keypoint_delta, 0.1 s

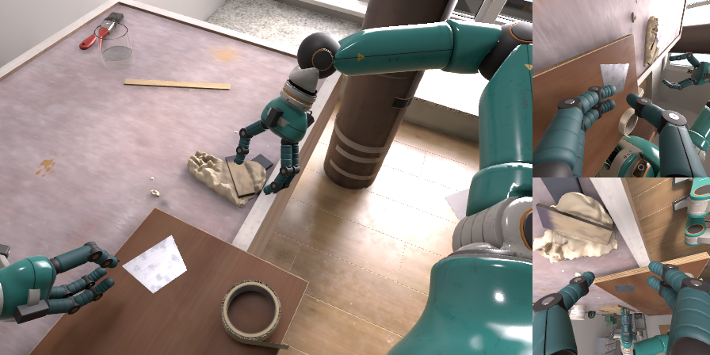R 18 539 454, -39 85 -36, 68 0 -73, 75, tips 0 -47 146, 12 46 147, -12 45 147. L -205 529 242, 55 64 54, 47 -77 44, 15, tips 0 16 145, 12 -15 147, -12 -16 146. Camera 1378, 5 77 63, 100 -7 0

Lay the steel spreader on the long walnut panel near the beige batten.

R500500500502500497496500503t500500500i500500500m500500500 L496484497498503498502497501t500500500i500500500m500501500
